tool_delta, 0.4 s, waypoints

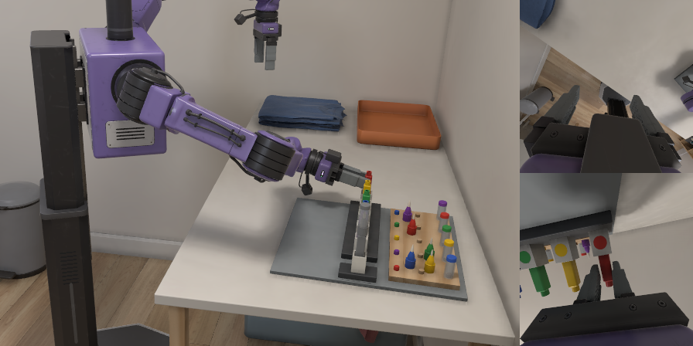R 292 614 1461, 95 24 -20, 21 -1 98, 24. L 29 404 1866, 0 100 0, 31 0 -95, 94. Base. Camera 1506, 1 38 92, 100 -4 0

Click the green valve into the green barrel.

R501500500500501500508 L500500500 B500500500
